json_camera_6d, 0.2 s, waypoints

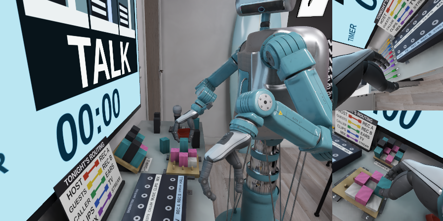R 79 130 952, -1 100 -7, -100 -1 8, 30, tips 15 24 124, 21 69 125, 4 69 125. L 137 187 501, 11 99 -7, 96 -9 27, 58, tips 15 -10 124, 21 -83 125, 4 -84 125. Base. Camera 482, -1 -96 -27
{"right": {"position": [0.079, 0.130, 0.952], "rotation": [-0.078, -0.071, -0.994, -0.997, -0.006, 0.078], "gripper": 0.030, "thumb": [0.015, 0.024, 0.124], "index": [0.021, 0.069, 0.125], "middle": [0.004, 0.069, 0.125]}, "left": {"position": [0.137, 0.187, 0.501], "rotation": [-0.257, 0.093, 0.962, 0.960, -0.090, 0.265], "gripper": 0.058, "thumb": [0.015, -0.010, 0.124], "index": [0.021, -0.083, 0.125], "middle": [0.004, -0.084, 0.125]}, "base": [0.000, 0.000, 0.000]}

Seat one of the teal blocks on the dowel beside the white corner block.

{"right": {"position": [0.079, 0.136, 0.955], "rotation": [-0.070, -0.070, -0.995, -0.998, -0.004, 0.070], "gripper": 0.015, "thumb": [0.018, 0.052, 0.114], "index": [0.020, 0.050, 0.119], "middle": [0.005, 0.060, 0.123]}, "left": {"position": [0.137, 0.187, 0.501], "rotation": [-0.257, 0.092, 0.962, 0.960, -0.089, 0.265], "gripper": 0.058, "thumb": [0.015, -0.010, 0.124], "index": [0.021, -0.084, 0.126], "middle": [0.004, -0.084, 0.125]}, "base": [0.000, 0.000, 0.000]}
